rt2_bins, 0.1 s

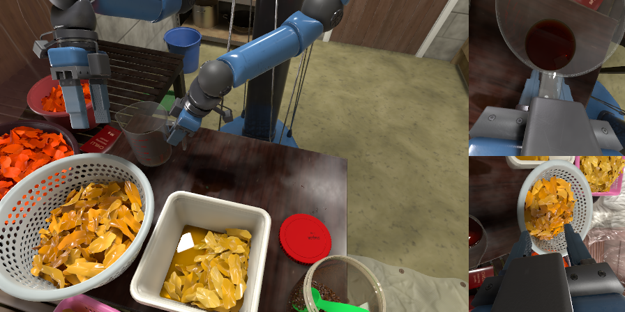R 610 -255 983, 55 23 -80, 82 2 57, 56. L 459 -174 805, 9 -50 -86, -98 -18 0, 26. Camera 915 84 1362, -61 -12 -78, -25 97 4

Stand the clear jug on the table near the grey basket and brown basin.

0 128 128 128 128 128 128 103 128 128 128 128 128 128 116
